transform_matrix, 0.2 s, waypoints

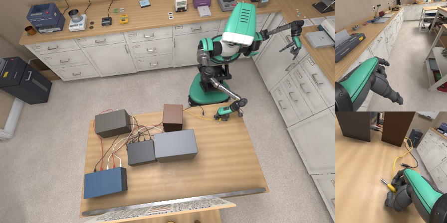R 713 -191 2, 33 -8 -94, -31 -95 -2, 11, tips 18 29 106, 18 66 108, 6 43 74, -10 40 66, -21 39 59. L 259 448 139, 27 -41 -87, -83 -55 1, 72, tips 15 12 123, 15 -106 123, 6 -43 75, -10 -40 67, -21 -39 60. Base. Camera 1108 -587 1110, -43 0 -90, 10 99 -5
right matrix: 0.892 -0.307 0.333 0.713 -0.296 -0.952 -0.083 -0.191 0.342 -0.025 -0.939 0.002; gripper: 0.011; thumb: 0.018 0.029 0.106; index: 0.018 0.066 0.108; middle: 0.006 0.043 0.074; ring: -0.010 0.040 0.066; little: -0.021 0.039 0.059
left matrix: 0.486 -0.832 0.267 0.259 -0.724 -0.554 -0.410 0.448 0.489 0.005 -0.872 0.139; gripper: 0.072; thumb: 0.015 0.012 0.123; index: 0.015 -0.106 0.123; middle: 0.006 -0.043 0.075; ring: -0.010 -0.040 0.067; little: -0.021 -0.039 0.060
base: 0.000 0.000 0.000

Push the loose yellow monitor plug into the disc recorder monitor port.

right matrix: 0.892 -0.307 0.333 0.713 -0.296 -0.951 -0.083 -0.190 0.342 -0.025 -0.939 -0.002; thumb: 0.017 0.028 0.106; index: 0.017 0.066 0.107; middle: 0.006 0.044 0.075; ring: -0.010 0.041 0.066
